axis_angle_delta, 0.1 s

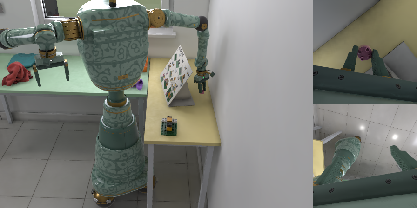R 361 -391 527, 1 0 -100, 0 -100 0, 110. L 62 608 62, 18 6 -98, 28 -96 -1, 30. Base. Camera 1621 -495 1233, -74 36 -57, 42 91 2

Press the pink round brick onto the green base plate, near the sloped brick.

right position: 0.0 0.0 0.0
left position: 3.0 -2.8 1.7; rotation: -0.04 0.00 -1.00 16.3; gripper: 0.0
base: 0.0 0.0 0.0
